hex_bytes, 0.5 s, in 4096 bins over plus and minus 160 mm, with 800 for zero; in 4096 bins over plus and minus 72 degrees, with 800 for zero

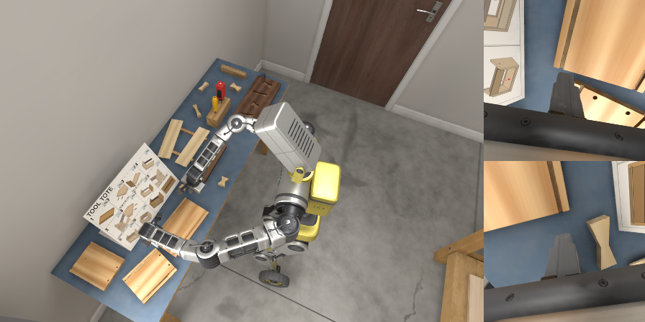R -217 1407 683, -19 98 6, -84 -19 51, 0. L -370 1406 432, -13 98 14, 84 19 -51, 0. Base. Camera 1473, 2 85 52, 100 -3 0

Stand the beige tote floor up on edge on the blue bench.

81E7EF865800800800FFF7CF80786880D8087FCFFF800800800
